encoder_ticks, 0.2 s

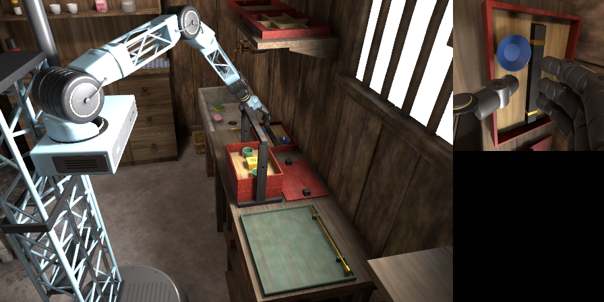R joints -56 74 -8 68 -41 18 83, 699 676 100, 49 14 -86, 85 12 51, 25, tips 0 -25 176, 30 23 178, 0 23 178, -30 23 178. Torso joints 740. Base. Camera 449 -827 937, 4 83 -56, 100 -5 -1
1411,2895,1961,2818,1584,2250,2997,25,0,-25,176,30,23,178,0,23,178,-30,23,178,740,0,0,2048

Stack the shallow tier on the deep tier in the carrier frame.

1307,2878,1834,2913,1489,2208,3202,25,0,-25,176,30,23,178,0,23,178,-30,22,178,739,0,0,2048
